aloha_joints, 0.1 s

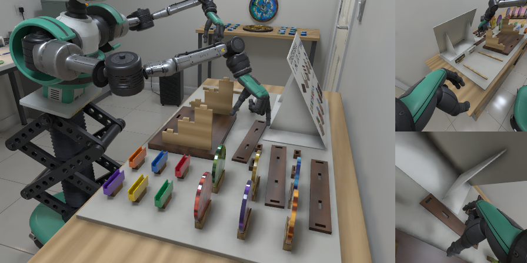R joints 97 21 -76 62 51 -86 46, 700 -152 77, -17 -15 -97, 97 -20 -14, 72, tips 15 -12 123, 16 105 124, 6 44 75, -10 40 66, -22 40 59. L joints 86 79 -52 76 120 -89 -26, 500 430 189, -22 -31 -92, -82 57 0, 40, tips 15 -19 125, 23 -74 125, 6 -74 125, -10 -40 66, -22 -39 59. Torso joints 161. Base. Camera 670 -1085 501, -13 88 -46, 99 15 1
[1.492, 1.380, -0.911, 1.331, 2.093, -1.558, -0.456, 0.42, 0.015, -0.019, 0.125, 0.023, -0.074, 0.125, 0.006, -0.074, 0.125, -0.010, -0.040, 0.066, -0.022, -0.039, 0.059, 1.695, 0.372, -1.321, 1.086, 0.886, -1.496, 0.806, 0.75, 0.015, -0.012, 0.123, 0.016, 0.105, 0.124, 0.006, 0.044, 0.075, -0.010, 0.040, 0.066, -0.022, 0.040, 0.059, 0.161, 0.000, 0.000, 0.000]

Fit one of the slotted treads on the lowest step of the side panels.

[1.492, 1.380, -0.911, 1.331, 2.093, -1.558, -0.456, 0.42, 0.015, -0.019, 0.125, 0.023, -0.074, 0.125, 0.006, -0.074, 0.125, -0.010, -0.041, 0.066, -0.022, -0.039, 0.059, 1.672, 0.426, -1.304, 1.142, 0.876, -1.455, 0.841, 0.60, 0.015, -0.002, 0.124, 0.015, 0.089, 0.123, 0.006, 0.044, 0.075, -0.010, 0.040, 0.065, -0.021, 0.040, 0.058, 0.161, 0.000, 0.000, 0.000]
